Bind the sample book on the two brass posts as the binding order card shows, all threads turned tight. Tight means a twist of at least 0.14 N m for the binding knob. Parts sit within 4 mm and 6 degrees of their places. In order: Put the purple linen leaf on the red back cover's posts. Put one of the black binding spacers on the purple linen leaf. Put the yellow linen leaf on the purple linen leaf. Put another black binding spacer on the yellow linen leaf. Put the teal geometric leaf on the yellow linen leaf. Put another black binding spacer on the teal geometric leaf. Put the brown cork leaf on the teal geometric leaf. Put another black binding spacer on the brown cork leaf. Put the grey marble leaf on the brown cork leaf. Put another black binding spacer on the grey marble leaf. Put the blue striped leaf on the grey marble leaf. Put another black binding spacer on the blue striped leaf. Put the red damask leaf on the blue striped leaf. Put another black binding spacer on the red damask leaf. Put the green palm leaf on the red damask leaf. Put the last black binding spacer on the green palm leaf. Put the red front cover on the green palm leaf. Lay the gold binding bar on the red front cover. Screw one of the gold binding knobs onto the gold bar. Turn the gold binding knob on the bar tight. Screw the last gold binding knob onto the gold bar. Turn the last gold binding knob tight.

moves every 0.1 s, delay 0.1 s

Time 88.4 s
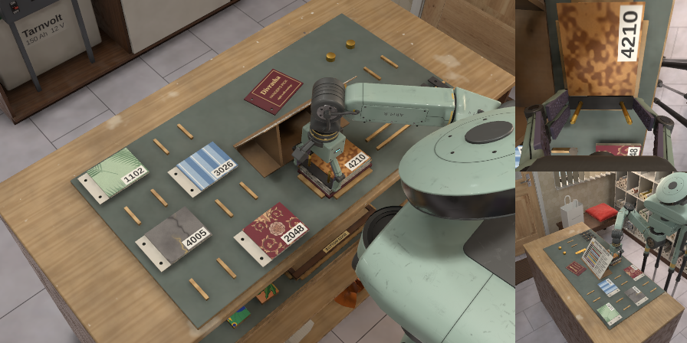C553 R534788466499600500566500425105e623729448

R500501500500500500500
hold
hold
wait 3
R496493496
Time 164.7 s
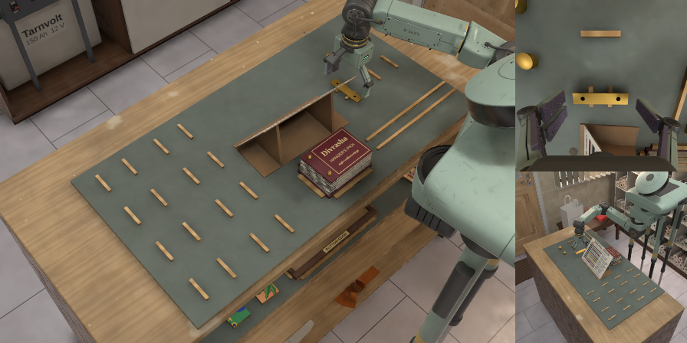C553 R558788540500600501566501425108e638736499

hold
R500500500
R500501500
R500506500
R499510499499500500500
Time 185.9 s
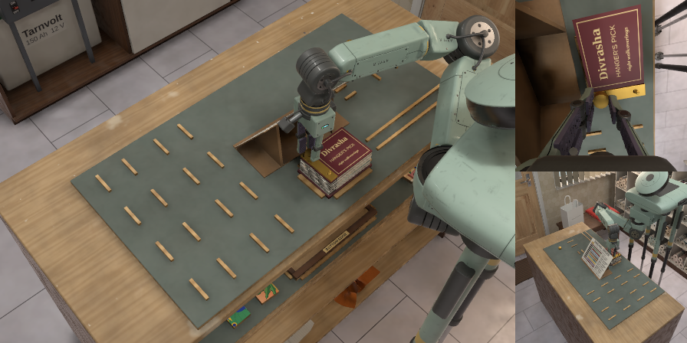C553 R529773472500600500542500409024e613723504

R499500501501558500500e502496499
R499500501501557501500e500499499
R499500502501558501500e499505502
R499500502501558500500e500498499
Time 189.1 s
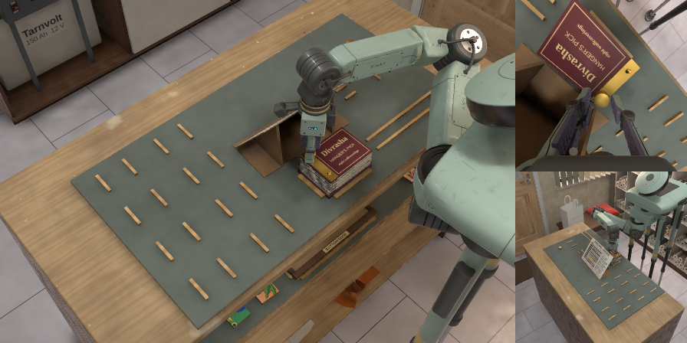C553 R529773472500600500501500400033e610732509

R500500500500442500500e500500500
R500500500501442500500e499500500
R500500500500443500500e500500500
R500500500500443500500e500500500
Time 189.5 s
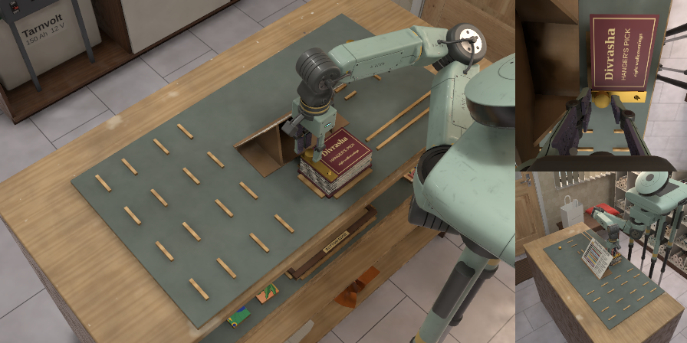C553 R529773472500600500573500432033e610732509

R500500500500443500500e500500500
R500500500500443500500e500499500
R500500500500442500500e499498499
R500500500500443500500e500499500
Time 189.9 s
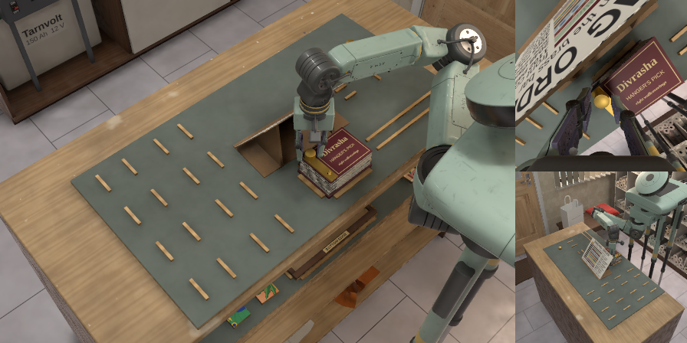C553 R529773472500600499600500506033e609732509

R500500500501443500500e500499500
R500500500501443500500e500499500
R500500500500444500500e498504501
R500500500500451500500e499501500
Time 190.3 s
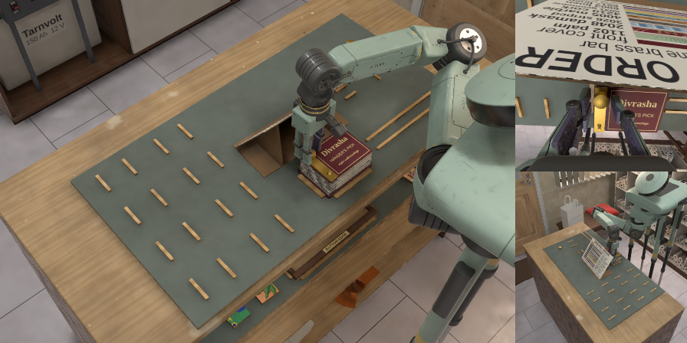C553 R529773472500600500565500576033e609731509

R500500500500464500479e501498499
R500500500500492500500
R500500500500518500500e506484493
R500500501500541500500
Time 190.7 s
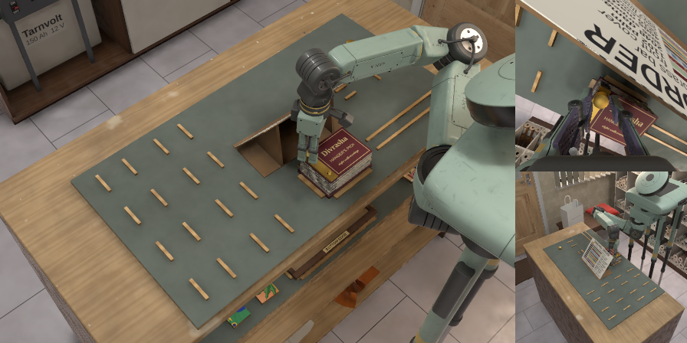C553 R529774472500600500536500593026e610731508

R501500500500552500500e508479490
R500500500500557500500e505485493
R500500500500556500500e501495497
R500500500500557500500e500501500
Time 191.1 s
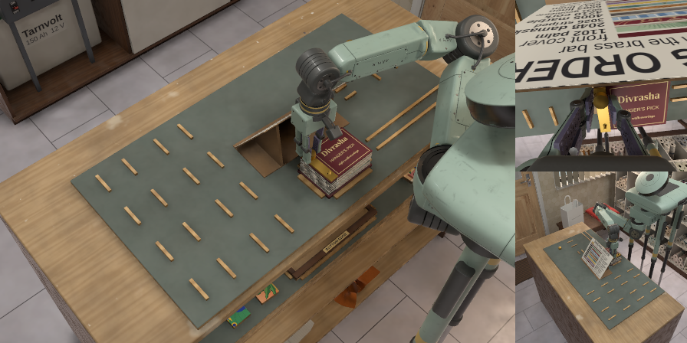C553 R529774472500600500593500537024e613722505

R500500500500557500500e500502501
R499500500500558500500e500501501
R499500500500558501500e500500500
R499500500500557501500e501499499
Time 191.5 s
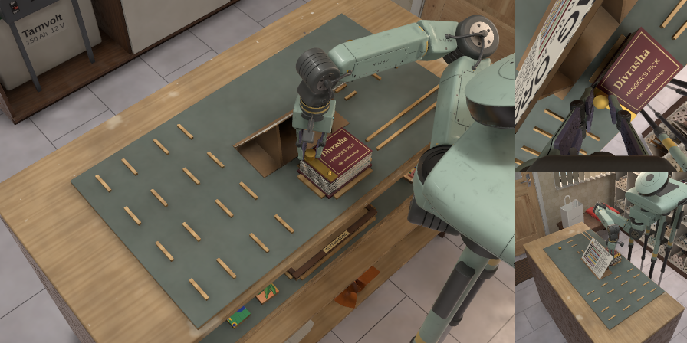C553 R529774472501600500595499469024e613723505

R499500500500558501500e500499499
R499500500500558501500e500505502
R498500500500559501500e501500500
R498500501500558501500e501497498
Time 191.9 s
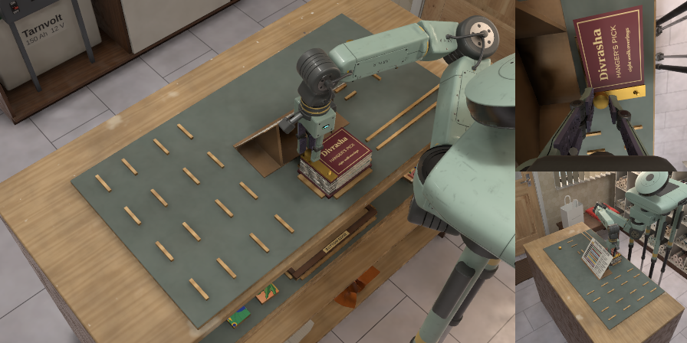C553 R529774472500600500542500409024e613723505

R498500501500557501500e500500500
R498500501501557501500e499504502
R498500501501557500500e499497499
R499500502501557500500e500498499
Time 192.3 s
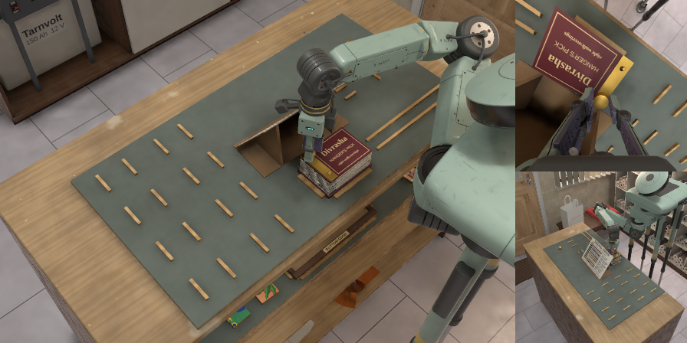C553 R529774472500600500464500407024e613723505

R499500502501559500500e500499500
R499500502501558501500e501502501
R499500502501558500500e500499500
R499500502501558500500e500499500
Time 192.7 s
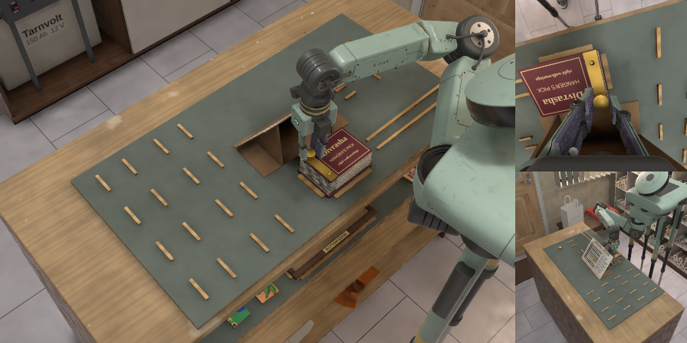C553 R529774472500600500407500462024e613723505

R500500502500558500500e501499499
R500501502500558500500e501499499
R500500502501556500500e504488494
R500500502501549500500
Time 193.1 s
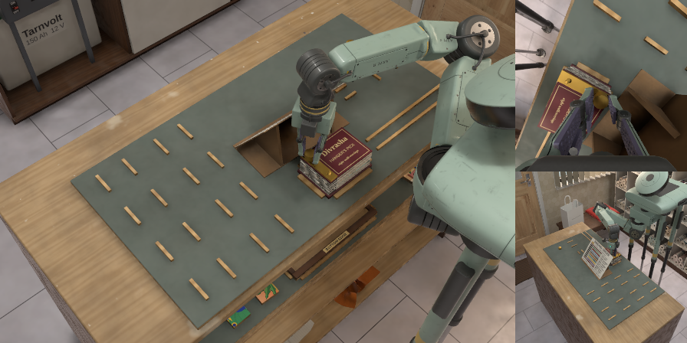C553 R529774472500600499409500541024e613722504

R500500502501539500500e504485492
R501500502500522500500
hold
hold
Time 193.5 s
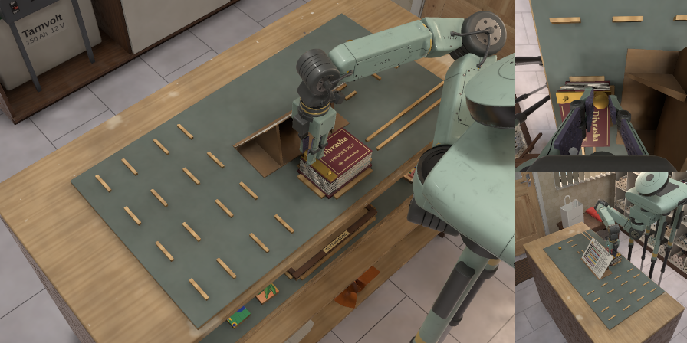C553 R529774472499600500436500577024e614717502

R500500502501486499510
R500500502501471499508e494518511
R500500501501457500500
R500500500500448500500
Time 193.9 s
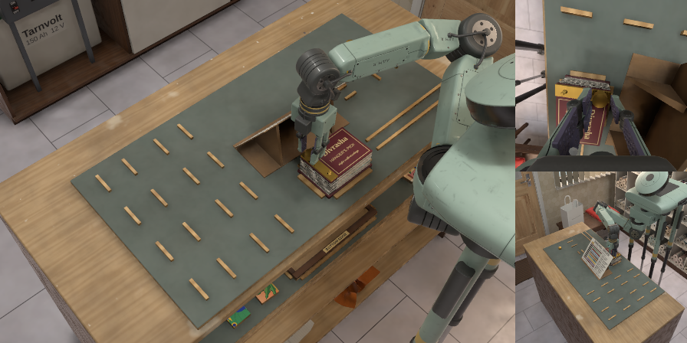C553 R529774473500600500419500558032e613720503

R500500500500444500500
R500500500500443500500e493519508
R500501500501443500500e496510504
R501500500501442500500e498503501
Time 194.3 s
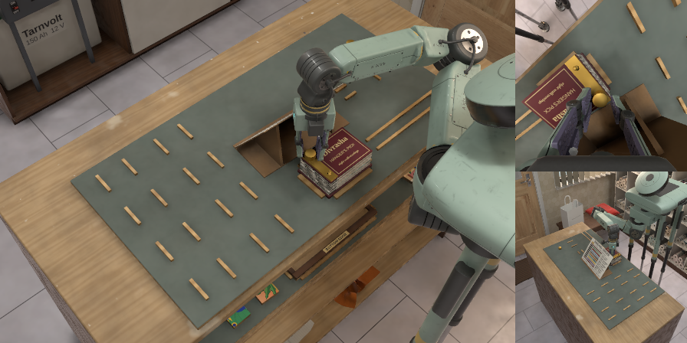C553 R529774473499600500403499475032e610732509

R500500500500442500500e501498499
R500500500500443500500e500500500
R500500500500442500500e499501500
R500500500500442500500e501498499
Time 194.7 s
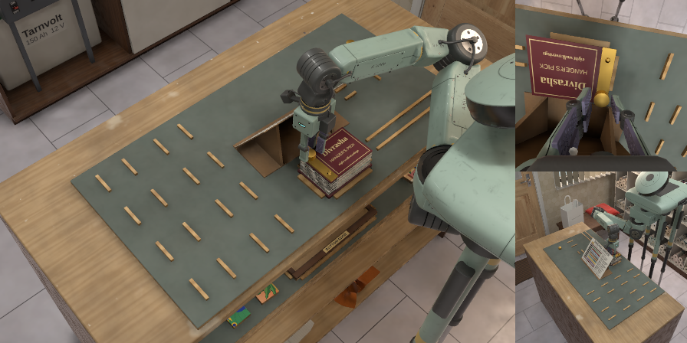C553 R529774472499600500444499417032e610732509

R500500500501443500500e500500500
R500500500501443500500e501501501
R500500500500442500500e501498499
R500500500500442500500e500500500
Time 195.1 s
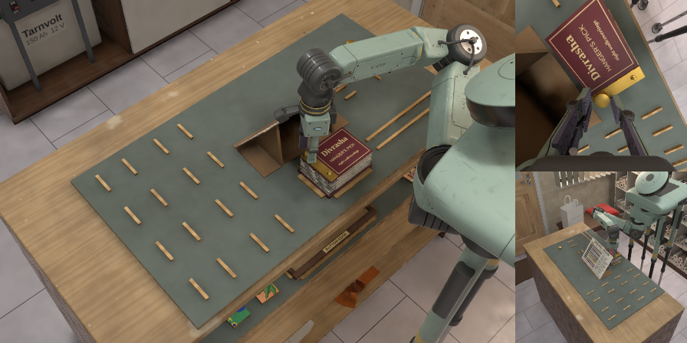C553 R529774473499600500521500402032e610732509

R500500500500443500500e500502501
R500500500500443500500e501497499
R500500500500443500500e500500500
R501500500500443500500e499501500
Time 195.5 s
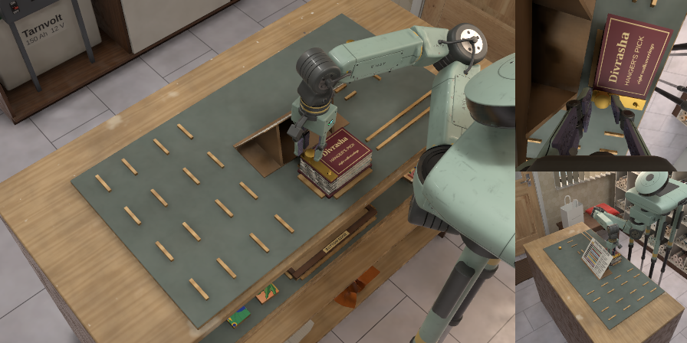C553 R529774473500600499586500449032e610732509

R500500500500443500500e499502501
R500500500501442500500e499499500
R500500500501442500500e499499500
R500500500500442500500e499498499
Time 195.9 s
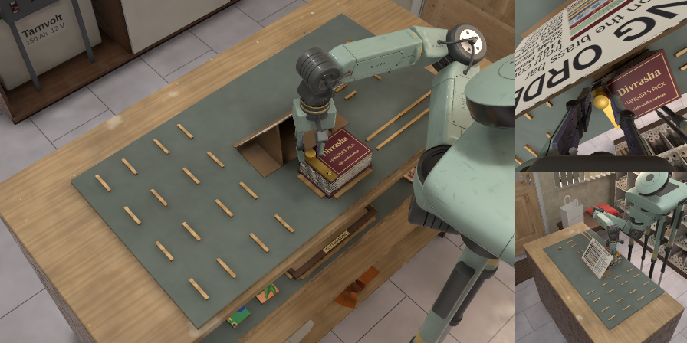C553 R529774472500600500597500525032e610732509

R500500500500442500500e500500500
R500500500500444500500e500498499
R500500500500451500500e499502501
R500500500500464500480e502495498
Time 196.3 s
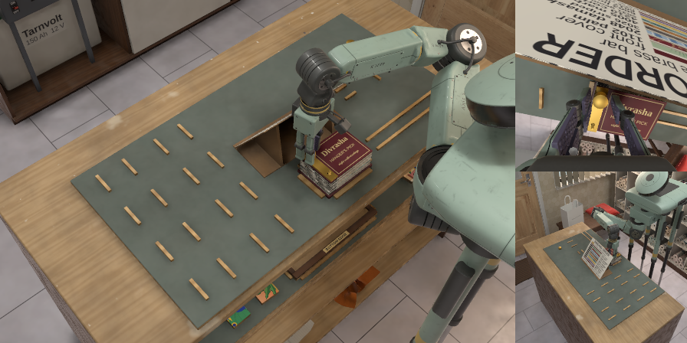C553 R529774473500600500542500591032e610732509

R500500500500492500500e506485494
R501500500501518500500
R501500501501541500500
R500500501500553500500e506485492
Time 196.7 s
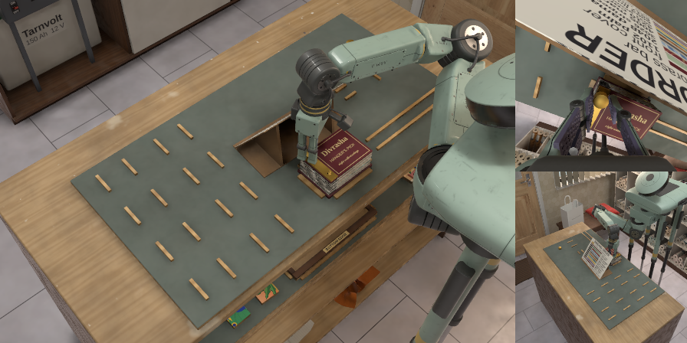C553 R529774472500600500547500588025e611727507

R500500501500559500500e504489494
R500500501500558500500e502495497
R500500501500557500500e502501501
R500500501500558500500e499504502
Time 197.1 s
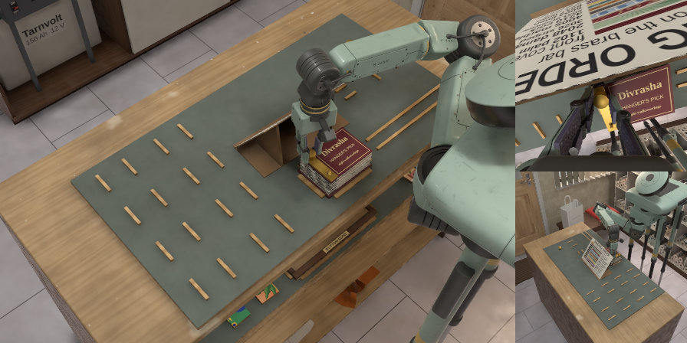C553 R529774472500600499598500518024e613723504

R500500501500558500500e501499499
R500500501500557500500e502499499
R500500501500558500500e501502501
R499500501500557500500e500501501
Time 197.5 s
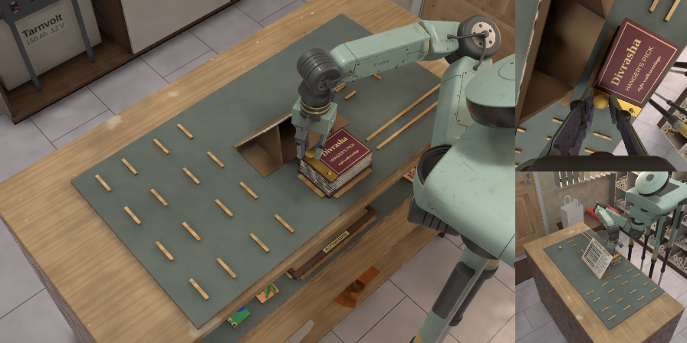C553 R529774472500600499586500449024e613723504

R499500501500558500500e500500500
R499500501500558500500e499503502
R499500501500559500500e501499500
R499500502500557500500e501498499
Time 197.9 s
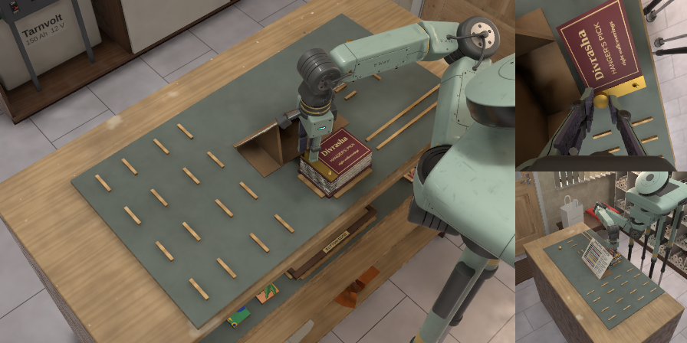C553 R529774472500600499522499402024e613723505

R500500502501557500500e500501500
R500500502501558500500e499505502
R500500502500559500500e501498499
R500500502500558500500e501498499
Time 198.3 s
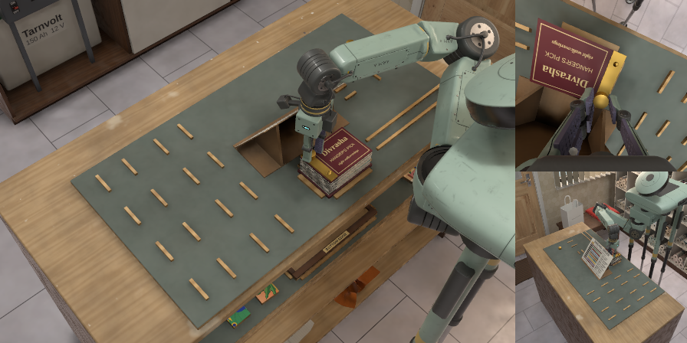C553 R529774472500600500445499417024e613724505

R500500502501558500500e500499500
R500500502501559500500e499502501
R500500502500557500500e500500500
R500500502500557500500e500499500
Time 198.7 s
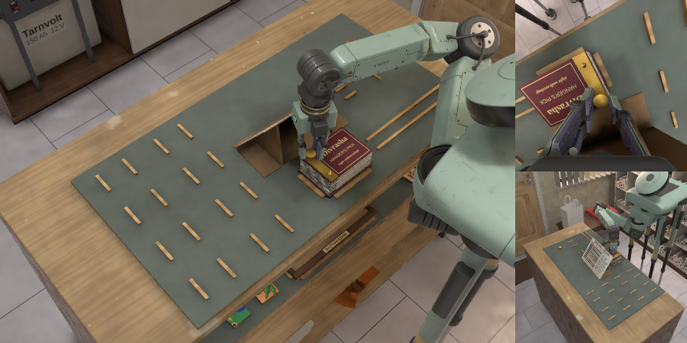C553 R529774472500600500400500493024e613723505

R500500502501558500500e502493497
R500500502501557500500e504485492
R500500502500548500500e502492495
R500500502500537500500e501496497
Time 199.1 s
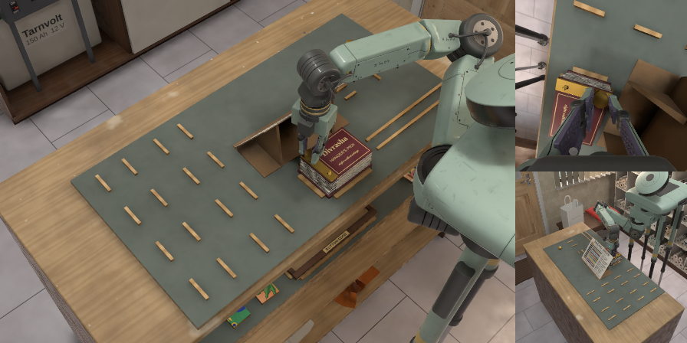C553 R529774472500600500424500564024e614720503

R500500502500522500500
hold
hold
hold
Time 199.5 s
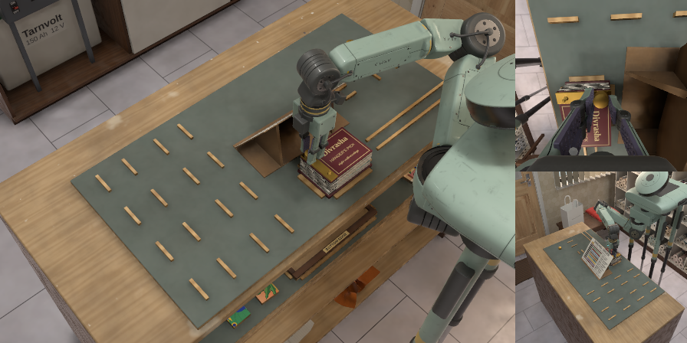C553 R529774472500600500438500578024e614719502

R500500501501486500510
R500500501501472500509
R500500502500457500500e492526514
R500500501500448500500
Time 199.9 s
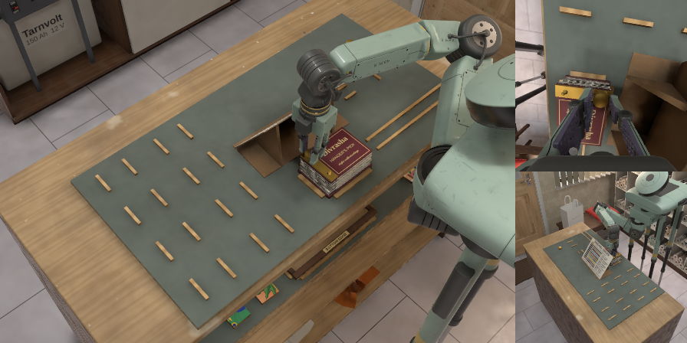C553 R529774473500600500415500552033e613725505

R500501500500444500500
R500500499501443500500e493515506
R500500499501444500500e498503501
R500500500501443500500e500498499
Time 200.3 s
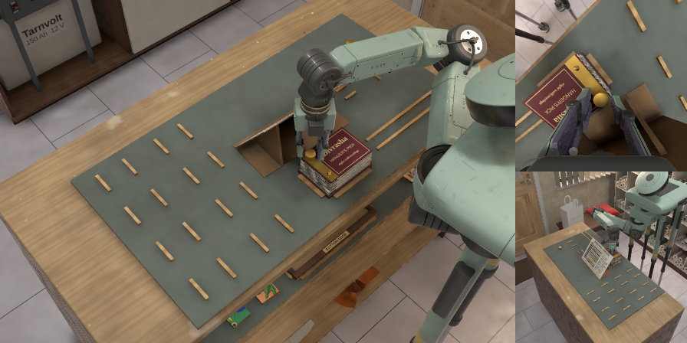C553 R529774473499600500401499485033e610732509

R500500500500443500500e501500500
R500500500500442500500e502500500
R500500500500443500500e499503501
R500500500500444500500e499501500
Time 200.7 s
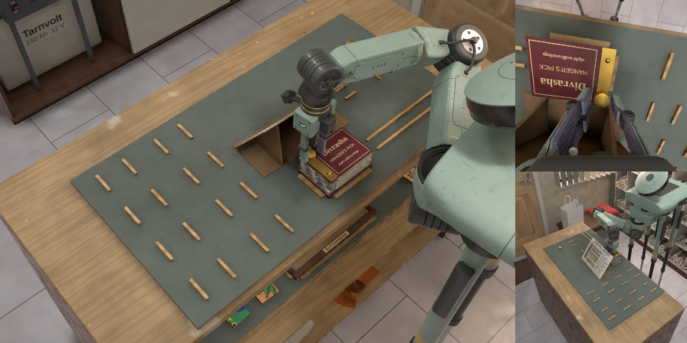C553 R529774473499600500443499418033e610732509

R500500500500444500500e501498499
R500500500500443500500e499500500
R500500500500443500500e499500500
R500500500500443500500e500497499
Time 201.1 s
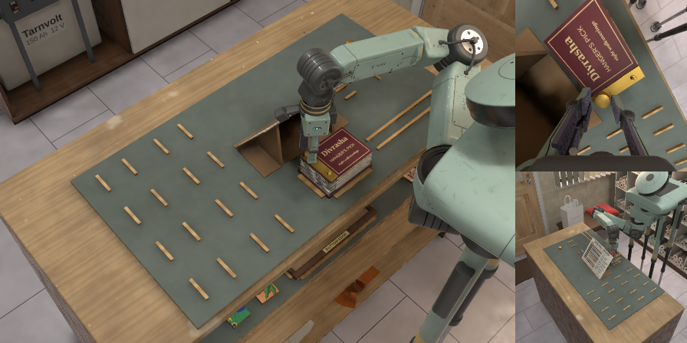C553 R529774473499600499519499402033e610732509

R500499500501443500500e499500500
R500499500500443500500e499499500
R500500500500444500500e501497499
R500500500500443500500e500499500
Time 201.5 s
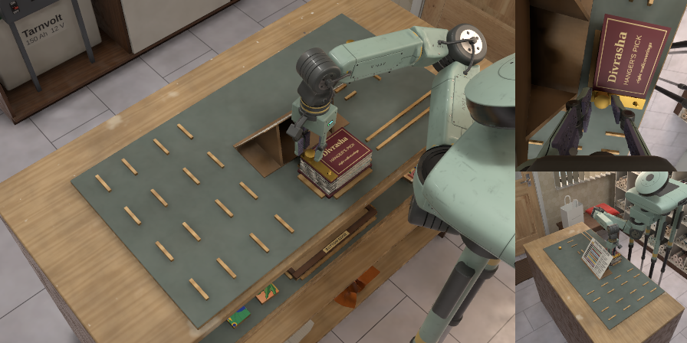C553 R529774473500600499589500454033e610731509

R500500500500443500500e499500500
R500500500500442500500e498505502
R500500500500443500500e499502501
R500500500500443500500e501497499
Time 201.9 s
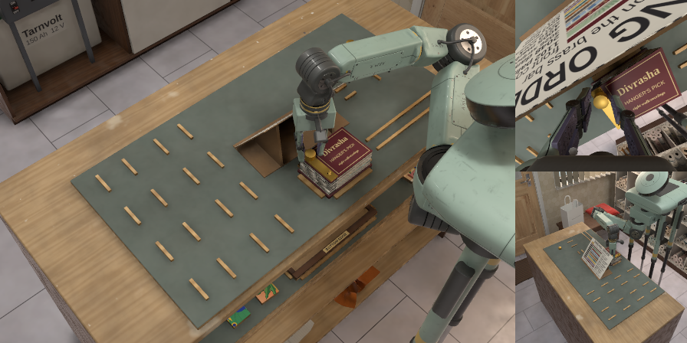C553 R529774473500600499595500533033e610733509

R500500500501443500500e499497499
R500500500500444500500e499500500
R500500500500452500500e498505502
R500500500500464500479e502495498
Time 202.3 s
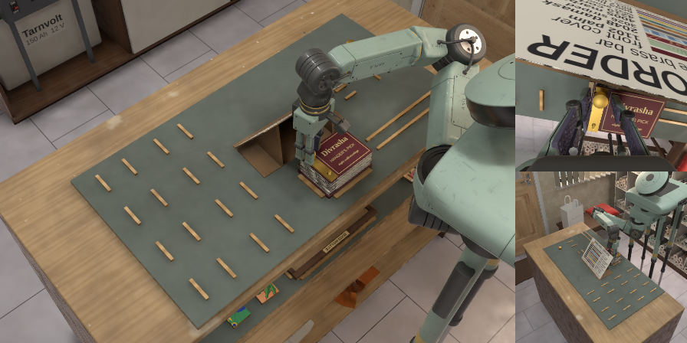C553 R529774473500600500553500585033e609732509

R500500500500492500500e506485494
R500500500500519500500
R500500500500539500500
R500500500500551500500e508481491
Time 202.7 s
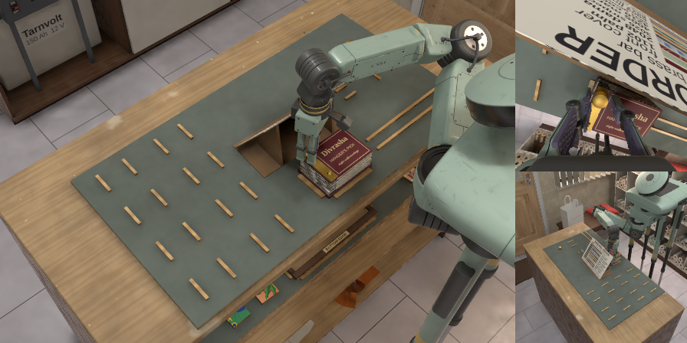C553 R529774473501600500558500581033e612726506

R500500500500555500500e505490495
R500500500500556500500e502498499
R500500500500556500500e501501500
R500500501500557500500e502500500
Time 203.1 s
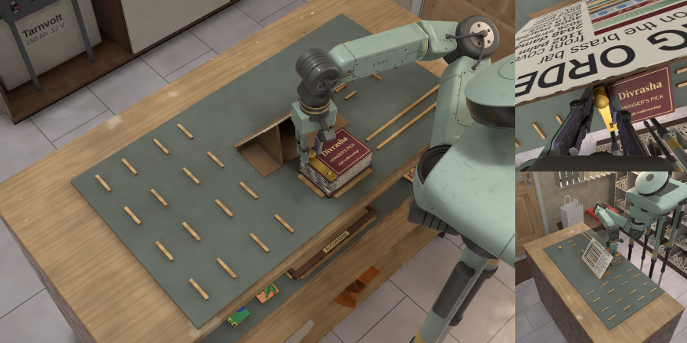C553 R529774472501600499596500526025e613723505

R500500501500555500500e501501500
R500500501500556500500e501500500
R499500501500557500500e501500500
R499500501500556500500e501500500
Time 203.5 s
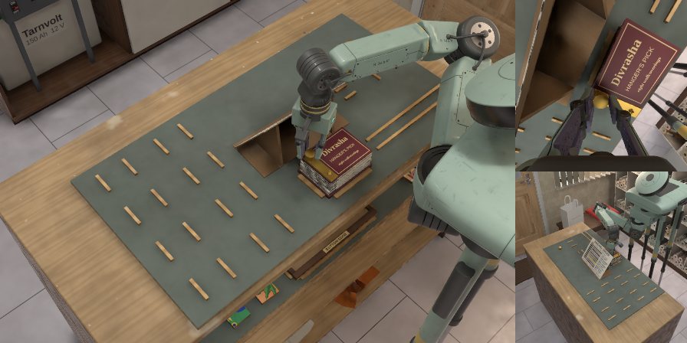C553 R529774472500600499581499442024e613723505

R499500501500556500500e501500500
R499500501501556500500e501500500
R499500501501556500500e501501501
R499500501501556500500e499504502
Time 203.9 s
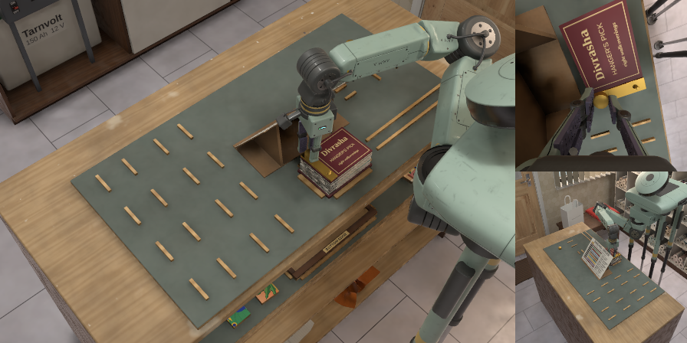C553 R529774472500600499526499403024e613723504

R499500502501556500500e501499500
R499500502501556501500e501498499
R499500502501555501500e500502501
R499500502501556500500e500499500
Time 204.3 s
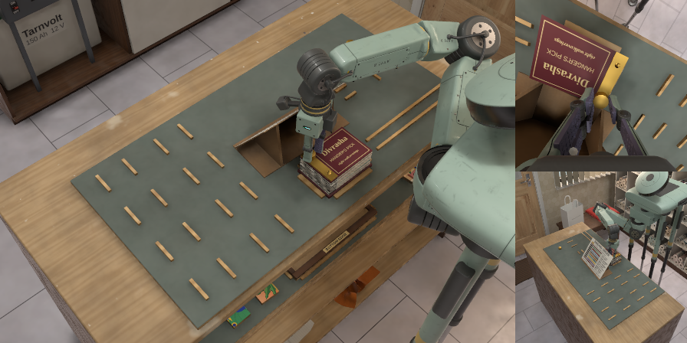C553 R529774472499600499450499414024e613723505

R500500502500556500500e500497498
R500500502500556500500e500502501
R500500502501556500500e500499500
R500500502501554500500e500497499
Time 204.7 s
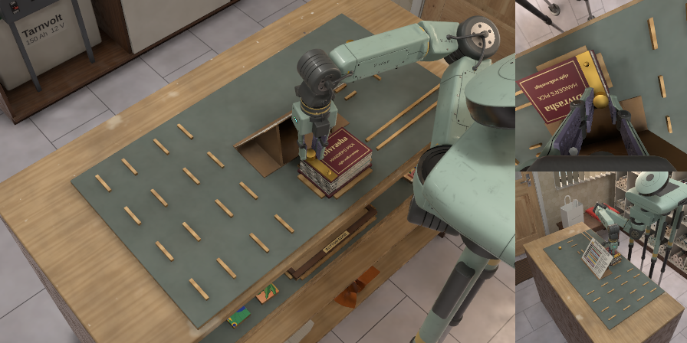C553 R529774472499600500403499475024e613723505

R500500502501548500500e499501501
R500500502500537500500e498505502
R500500502500521500500
hold
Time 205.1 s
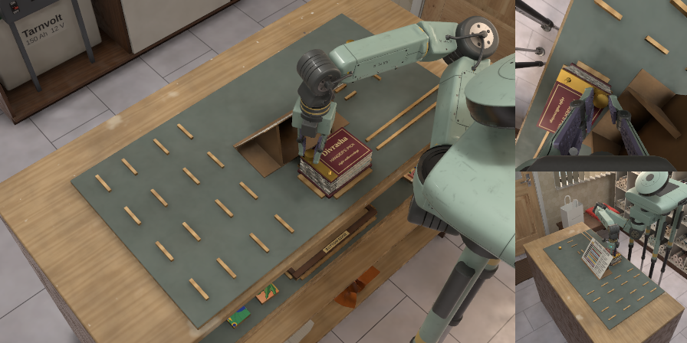C553 R529774472499600500406499535024e613724505

hold
hold
R500500502500512499500
R500500502500521499500
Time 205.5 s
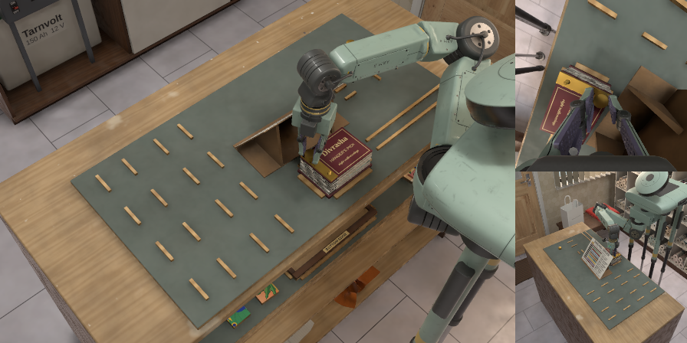C553 R529774472499600500408499538024e613724505

R500500501501517500500
R500500501
hold
hold
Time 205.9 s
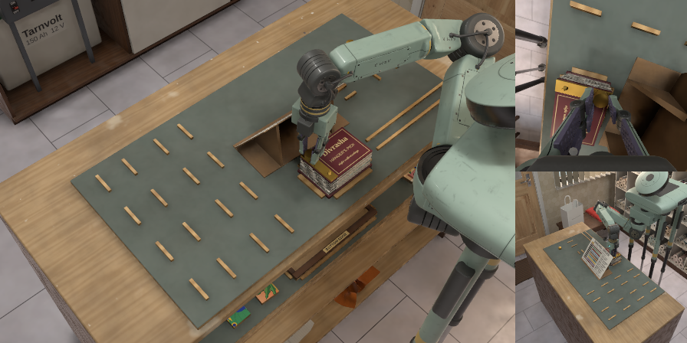C553 R529774472500600500417499555024e614720503

R500500501500511500500e501496498
R500500501500521500500
R500500501500518500500
hold
